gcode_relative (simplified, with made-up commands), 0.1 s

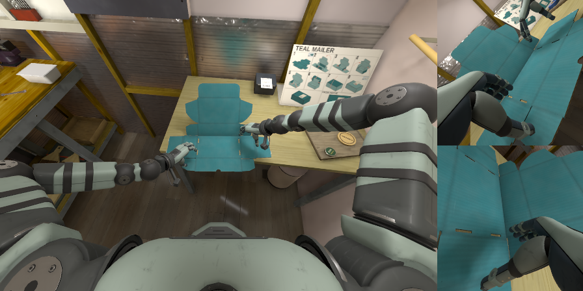R 541 -142 909, 1 1 -100, 67 75 1, 81, tips 13 -9 104, 18 87 105, 4 87 106, -11 88 102. L 444 125 910, 25 -25 -93, -81 48 -35, 63, tips 12 -2 104, 18 -77 105, 3 -78 105, -10 -78 102. Base. Head 0 58. Camera 124 0 1522, 53 0 -85, 0 -100 0

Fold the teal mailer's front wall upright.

T1 G91 G1 X-0.5 Y13.1 Z-0.8 A0.0 B-0.1 C4.0 S80.5
T2 G91 G1 X0.0 Y0.0 Z0.0 A0.0 B0.0 C0.0 S64.0
